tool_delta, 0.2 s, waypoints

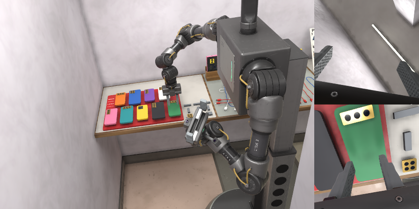R -37 1050 1500, -1 100 0, 100 1 5, 42. L 51 601 758, -2 -83 -55, 47 -50 73, 110. Base. Camera 1972, -7 57 82, 99 13 0

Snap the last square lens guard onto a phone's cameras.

R473548500499500500500 L500500500500500500500 B500500500
